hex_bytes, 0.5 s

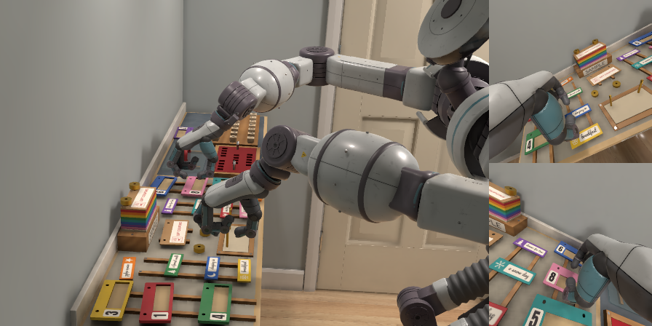R -117 644 1590, 0 99 -13, -100 1 8, 12, tips 24 35 133, 26 81 135, 8 54 93. L -11 592 1149, 1 99 13, 100 0 -5, 15, tips 24 -33 133, 26 -83 135, 8 -54 93. Base. Camera 681, 2 35 94, 100 -4 0

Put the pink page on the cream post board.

79D866880800800800E4F8008008008008008008008008008197C6833800800800DE7800800800800800800800800800800800800
